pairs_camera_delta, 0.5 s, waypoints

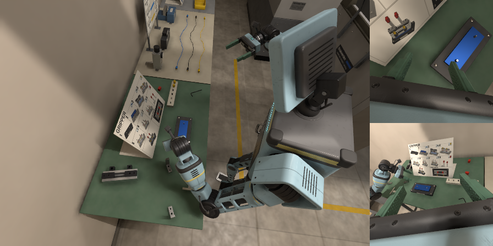R 256 -371 935, -89 45 8, -34 -76 55, 110. L -75 97 972, -27 -3 96, 92 -29 25, 74. Base. Camera 984, 6 -53 -85

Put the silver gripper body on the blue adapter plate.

R: position x=+0 y=+0 z=+0 | L: position x=-98 y=+74 z=-67 rotation rx=+2.0 ry=-17.6 rz=-28.5 | base forward=+0 left=+0 turn_left=+0.0
